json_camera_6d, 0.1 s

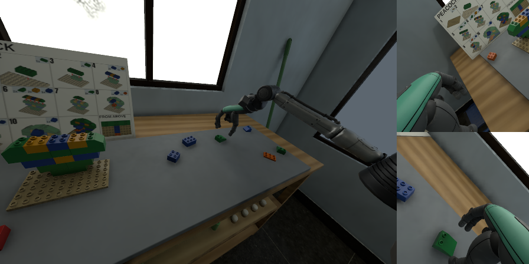R 114 -13 580, -18 83 53, -64 -50 58, 54, tips 15 12 124, 24 82 126, 6 81 125, -10 40 66, -22 40 59. L -491 69 -48, -19 83 52, 36 55 -75, 54, tips 15 -12 124, 24 -81 126, 6 -82 125, -10 -40 66, -22 -39 59. Base. Head -28 12. Camera 342, 18 -83 -52
{"right": {"position": [0.114, -0.013, 0.580], "rotation": [-0.752, 0.232, -0.618, -0.636, -0.504, 0.584], "gripper": 0.054, "thumb": [0.015, 0.012, 0.124], "index": [0.024, 0.082, 0.126], "middle": [0.006, 0.081, 0.125], "ring": [-0.010, 0.040, 0.066], "little": [-0.022, 0.040, 0.059]}, "left": {"position": [-0.491, 0.069, -0.048], "rotation": [0.916, -0.045, 0.399, 0.356, 0.552, -0.754], "gripper": 0.054, "thumb": [0.015, -0.012, 0.124], "index": [0.024, -0.081, 0.126], "middle": [0.006, -0.082, 0.125], "ring": [-0.010, -0.040, 0.066], "little": [-0.022, -0.039, 0.059]}, "base": [0.000, 0.000, 0.000], "head": [-0.497, 0.206]}

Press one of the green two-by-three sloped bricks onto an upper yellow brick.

{"right": {"position": [0.114, -0.013, 0.580], "rotation": [-0.752, 0.232, -0.617, -0.636, -0.504, 0.584], "gripper": 0.054, "thumb": [0.015, 0.013, 0.124], "index": [0.024, 0.082, 0.126], "middle": [0.006, 0.081, 0.125], "ring": [-0.010, 0.040, 0.066], "little": [-0.022, 0.040, 0.059]}, "left": {"position": [-0.491, 0.069, -0.048], "rotation": [0.915, -0.045, 0.401, 0.357, 0.550, -0.755], "gripper": 0.054, "thumb": [0.015, -0.012, 0.124], "index": [0.024, -0.081, 0.126], "middle": [0.006, -0.082, 0.125], "ring": [-0.010, -0.040, 0.066], "little": [-0.021, -0.039, 0.059]}, "base": [0.000, 0.000, 0.000], "head": [-0.496, 0.206]}
